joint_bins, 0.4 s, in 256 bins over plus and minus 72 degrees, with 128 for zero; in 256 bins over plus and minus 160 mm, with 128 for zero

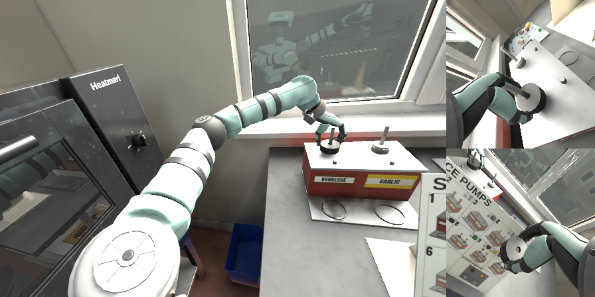R joints 116 71 -82 75 133 -77 18, 631 -238 297, 0 1 -100, 83 56 0, 47, tips 13 9 105, 19 69 105, 6 69 105. L joints 88 64 -62 65 122 -74 0, 676 288 153, -1 1 -100, -79 62 1, 40, tips 9 -15 104, 17 -72 105, 5 -63 104. Torso joints 181. Base. Head 54 26. Camera 160 76 498, 43 72 -54, 79 -59 -17

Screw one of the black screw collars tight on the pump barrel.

128 128 128 127 128 128 127 101 128 128 128 128 128 128 128 128 128 141 133 106 151 85 129 226 30 129 119 125 128 133 128 128 133 127 128 128 128 128 128 128
